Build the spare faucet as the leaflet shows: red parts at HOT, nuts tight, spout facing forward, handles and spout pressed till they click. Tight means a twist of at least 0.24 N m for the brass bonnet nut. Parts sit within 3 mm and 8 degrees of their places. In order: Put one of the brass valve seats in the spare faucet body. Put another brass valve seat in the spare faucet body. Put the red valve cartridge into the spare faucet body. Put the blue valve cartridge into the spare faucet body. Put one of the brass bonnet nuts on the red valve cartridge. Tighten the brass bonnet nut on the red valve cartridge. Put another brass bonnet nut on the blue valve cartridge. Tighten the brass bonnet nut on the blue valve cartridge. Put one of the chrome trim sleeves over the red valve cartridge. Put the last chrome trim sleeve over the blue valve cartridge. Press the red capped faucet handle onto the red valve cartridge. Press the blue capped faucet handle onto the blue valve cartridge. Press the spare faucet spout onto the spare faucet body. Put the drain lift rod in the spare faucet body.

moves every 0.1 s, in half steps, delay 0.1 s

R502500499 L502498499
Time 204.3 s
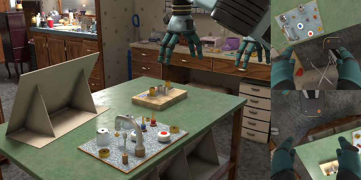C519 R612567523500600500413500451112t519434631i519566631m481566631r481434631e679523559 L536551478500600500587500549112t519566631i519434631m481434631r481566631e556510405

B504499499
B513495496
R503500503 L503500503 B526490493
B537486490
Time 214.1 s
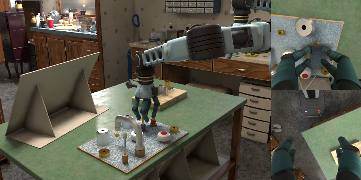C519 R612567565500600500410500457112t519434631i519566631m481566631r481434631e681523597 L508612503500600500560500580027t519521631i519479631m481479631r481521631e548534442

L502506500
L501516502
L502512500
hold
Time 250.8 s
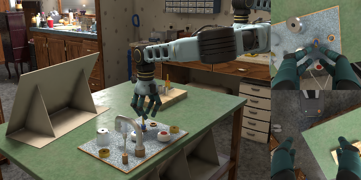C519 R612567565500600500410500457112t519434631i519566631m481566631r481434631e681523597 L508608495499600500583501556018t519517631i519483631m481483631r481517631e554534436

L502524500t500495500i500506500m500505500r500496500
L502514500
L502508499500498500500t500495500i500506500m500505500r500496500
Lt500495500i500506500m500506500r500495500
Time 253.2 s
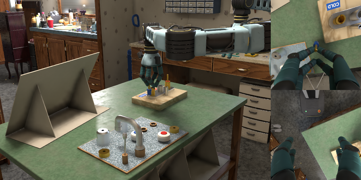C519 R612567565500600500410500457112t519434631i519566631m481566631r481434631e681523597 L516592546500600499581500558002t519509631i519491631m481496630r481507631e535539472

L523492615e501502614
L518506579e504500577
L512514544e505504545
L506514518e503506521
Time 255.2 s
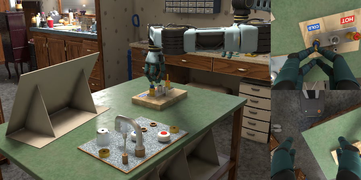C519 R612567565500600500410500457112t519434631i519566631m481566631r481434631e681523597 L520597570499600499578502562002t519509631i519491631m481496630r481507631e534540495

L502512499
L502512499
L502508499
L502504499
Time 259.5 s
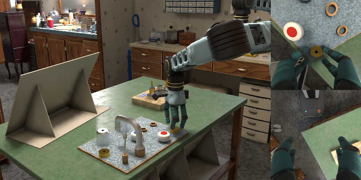C519 R612567565500600500410500457112t519434631i519566631m481566631r481434631e681523597 L535617496500600500479500598034t519525631i519475631m481475631r481525631e560531431

L500526498t500494500i500505500m500506500r500494500
L502516499t500488500i500511500m500512500r500488500
L502508500t500488500i500511500m500512500r500488500
Lt500498499i500502499m500503499r500497499
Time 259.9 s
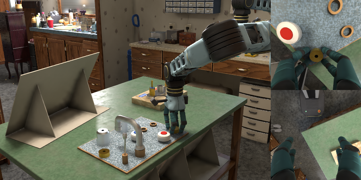C519 R612567565500600500410500457112t519434631i519566631m481566631r481434631e681523597 L534623496500600500479500598024t519519631i519479631m481479631r481521631e557531433

Lt500497498i500506498m500507497r500494497
Lt500494497i500510496m500511495r500490495
Lt500492497i500511496m500512495r500488495
Lr500490497
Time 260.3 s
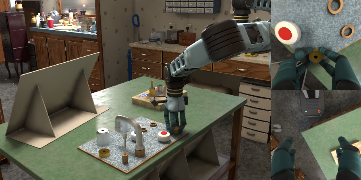C519 R612567565500600500410500457112t519434631i519566631m481566631r481434631e681523597 L534623496500600500479500598014t519515630i519485630m481485630r481515630e557531433

L504494501500498500500i500509497m500510497
L504474509500492500500e503506497
L504452526500482500500e501510496
L505438563501458502500
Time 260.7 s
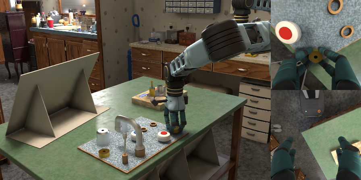C519 R612567565500600500410500457112t519434631i519566631m481566631r481434631e681523597 L534621497500600500476500597013t519514630i519485630m481485630r481514630e558532432

L507436598500434502500
L506442627500414500500
L507452640500406500500
L508458644502402500500
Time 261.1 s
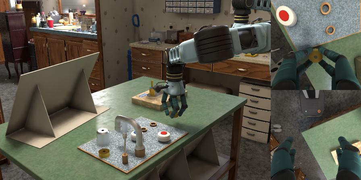C519 R612567565500600500410500457112t519434631i519566631m481566631r481434631e681523597 L535611511500600500446500584013t519514630i519485630m481485630r481514630e550535440

L511460645502400500500
L511458645502400500500
L511458647502400500500
L509460646501400502500e469504643
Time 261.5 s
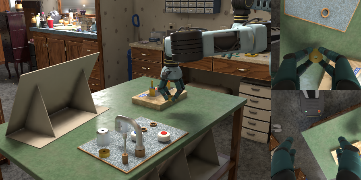C519 R612567565500600500410500457112t519434631i519566631m481566631r481434631e681523597 L536604537500600500408500538013t519514630i519485630m481485630r481514630e537539461

L509460646501400502500e484500647
L510460645501400502500e497494644
L510460645501400502500e511492645
L510462645503402503500
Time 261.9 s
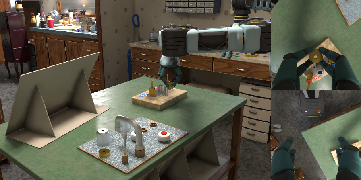C519 R612568565500600500410500457112t519434631i519566631m481566631r481434631e681523597 L537597563500600499402500478013t519514630i519485630m481485630r481514630e533539487

L509464640503404503500
L506476625503414503500
L506488602503428503500
L504504569503450503500
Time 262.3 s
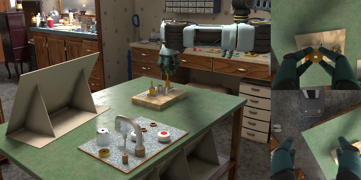C519 R612567565500600500410500457112t519434631i519566631m481566631r481434631e681523597 L538592588501600499430499428013t519514630i519485630m481485630r481514630e539538512

L503514540503470503500
L500514516
L499508504
L500502500502498500500t499495499m500511496
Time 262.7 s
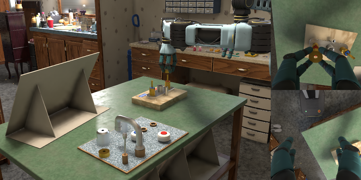C519 R612567565500600500410500457112t519434631i519566631m481566631r481434631e681523597 L538593598500600499449499414013t519514630i519485630m481485630r481514630e544538522

hold
hold
hold
L502510499
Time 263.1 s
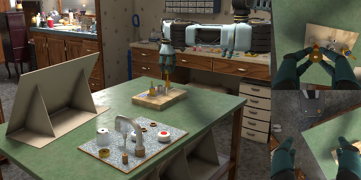C519 R612567565500600500410500457112t519434631i519566631m481566631r481434631e681523597 L538594599500600500450500413013t518514630i519485630m481485630r481514630e544538522

L500522498
L500526498
L502522499
L502516499
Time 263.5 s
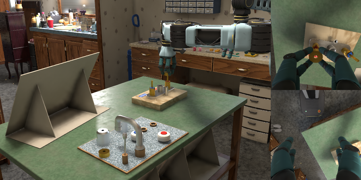C519 R612567565500600500410500457112t519434631i519566631m481566631r481434631e681523597 L538597599500600500450500413013t518514631i519485630m481485630r481514630e544540522

L504516499
L502522499
L502528499
L502526499
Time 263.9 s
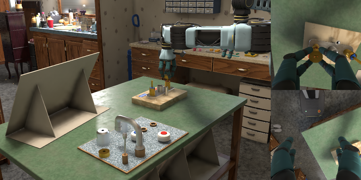C519 R612567565500600500410500457112t519434631i519566631m481566631r481434631e681523597 L538600599500600500450500413013t518514631i519485630m481485630r481514630e545541522

L502522499
L503516497
L503514497
hold
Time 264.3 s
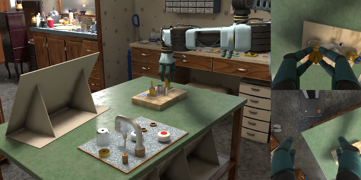C519 R612567565500600500410500457112t519434631i519566631m481566631r481434631e681523597 L538605599500600500450500413013t518514631i519485630m481485630r481514630e545543522

hold
hold
L502500500500548500500
L502500500500598500500
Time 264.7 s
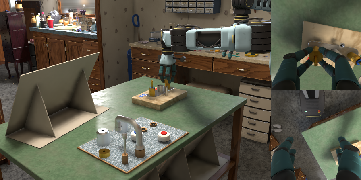C519 R612567565500600500410500457112t519434631i519566631m481566631r481434631e681523597 L538606599500600500449500414013t518514630i519485630m481485630r481514630e545544522

L504502501500632500500
L504502501500642500500
L504500501500642502500
L504500501500644502500
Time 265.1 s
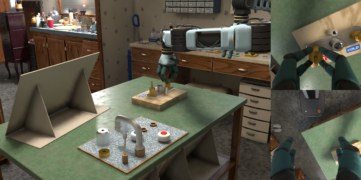C519 R612567565500600500410500457112t519434631i519566631m481566631r481434631e681523597 L538606599500600500407500464013t519514630i519485630m481486630r481514630e545544522

L504500501500644502500
L506500501500644500500
L506500500498642500500t500494498
L506500500498642500500
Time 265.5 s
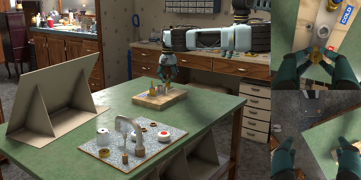C519 R612567565500600500410500457112t519434631i519566631m481566631r481434631e681523597 L538606599500600500412499548013t519514630i519485630m481486630r481514630e545544522

L506500500500644500500
L506500500500644500500
L507500498500644500500e501496504
L507500498500644500500
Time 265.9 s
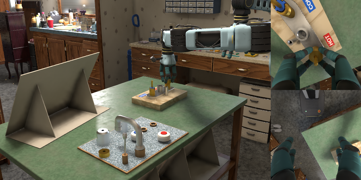C519 R612567565500600500410500457112t519434631i519566631m481566631r481434631e681523597 L538606599500600500491500600013t519514630i519485630m481486630r481514630e545543522

L507500498500644500500
L505500497500644500500
L505500497500644500500
L505500497500642500500
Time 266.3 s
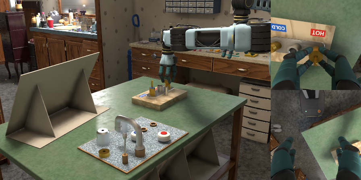C519 R612568565500600500410500457112t519434631i519566631m481566631r481434631e681523597 L538606599500600500563500578013t519514630i519485630m481486630r481514630e545543522

L505500497498642500500
L503500497498644500500
L503500497498644500500
L503500497500644500500
